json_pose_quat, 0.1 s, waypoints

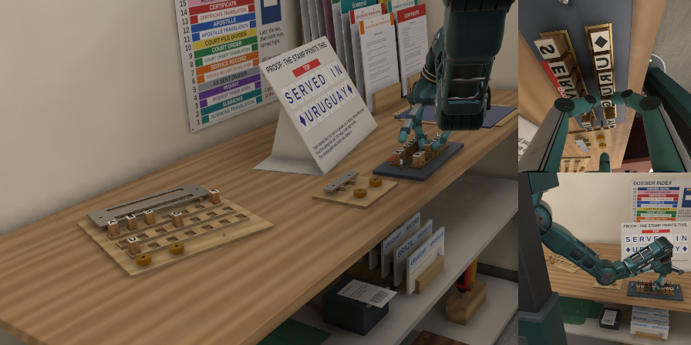R 330 -411 46, -5 26 -96, -81 56 19, 81, tips 0 -13 152, 16 9 150, -99 57 134. Base. Camera -237 947 519, 59 -74 -34, -80 -60 -8
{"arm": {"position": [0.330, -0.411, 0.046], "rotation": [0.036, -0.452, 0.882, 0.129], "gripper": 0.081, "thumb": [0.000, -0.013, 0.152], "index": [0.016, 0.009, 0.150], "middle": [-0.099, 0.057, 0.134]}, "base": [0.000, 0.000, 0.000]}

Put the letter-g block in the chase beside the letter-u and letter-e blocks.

{"arm": {"position": [0.329, -0.413, 0.045], "rotation": [0.074, -0.454, 0.876, 0.144], "gripper": 0.065, "thumb": [0.000, -0.008, 0.150], "index": [0.008, 0.005, 0.146]}, "base": [0.000, 0.000, 0.001]}
